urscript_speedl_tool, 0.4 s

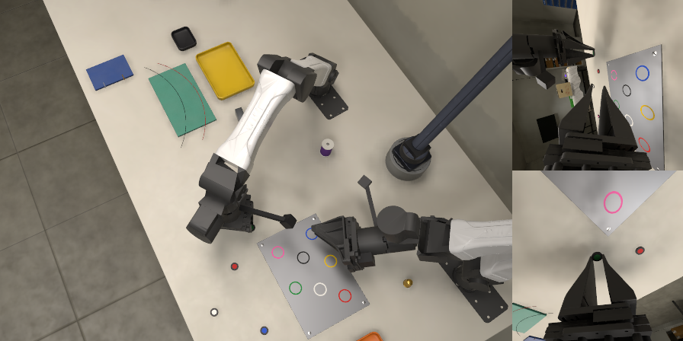R -10 1036 308, 2 100 -3, -13 -3 -99, 17. L 139 992 288, -91 42 -3, 42 90 -15, 17. Camera 1085, 0 92 40, 100 0 0

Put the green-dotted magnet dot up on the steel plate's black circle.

speedl(in_tool([0.181, 0.010, -0.075, -0.09, 0.46, 0.36]), a=5) # right
rq_move(209) # right
speedl(in_tool([-0.004, -0.016, 0.028, 0.01, 0.00, -0.17]), a=5) # left
rq_move(196) # left
